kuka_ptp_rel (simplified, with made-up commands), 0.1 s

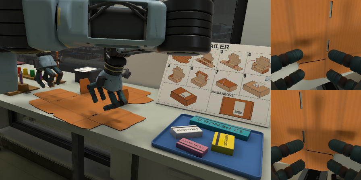R joints 94 63 -105 127 -89 64 -23, 382 -145 905, 3 29 -96, -7 -95 -29, 34, tips 19 -25 109, 19 25 110, -19 25 109, -19 -25 109. L joints 105 60 -116 121 -80 61 -39, 403 160 907, -1 -29 -96, -7 -95 29, 34, tips 19 24 109, 19 -25 110, -19 -25 110, -19 25 109. Torso joints 683. Base. Camera -158 -618 1174, 81 52 -27, 55 -83 5

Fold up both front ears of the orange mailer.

R: PTP_REL {A1 -0.28, A2 1.89, A3 -0.91, A4 3.73, A5 -2.50, A6 0.43, A7 2.54}
L: PTP_REL {A1 0.04, A2 3.37, A3 -1.06, A4 3.79, A5 -2.36, A6 0.29, A7 0.98}
